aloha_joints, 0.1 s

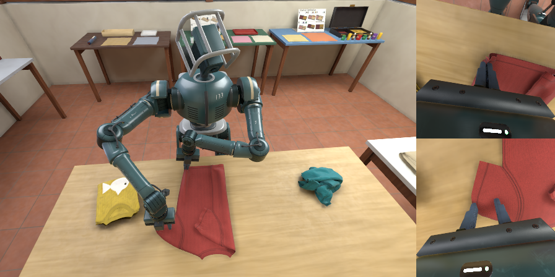R joints 96 33 -118 77 -80 67 -137, 543 -217 19, 1 0 -100, 3 100 0, 38. L joints 73 -2 -93 110 -110 85 -70, 255 -116 38, 0 -15 -99, 3 99 -15, 2. Torso joints 348. Base. Camera 878 -71 842, -71 8 -70, 10 99 1
[1.281, -0.027, -1.627, 1.916, -1.914, 1.486, -1.230, 0.02, 1.667, 0.579, -2.053, 1.350, -1.393, 1.170, -2.391, 0.34, 0.348, 0.000, 0.000, 0.000]

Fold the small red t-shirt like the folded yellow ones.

[1.281, -0.026, -1.627, 1.917, -1.915, 1.485, -1.230, 0.00, 1.659, 0.576, -2.054, 1.345, -1.398, 1.162, -2.390, 0.34, 0.348, 0.000, 0.000, 0.000]
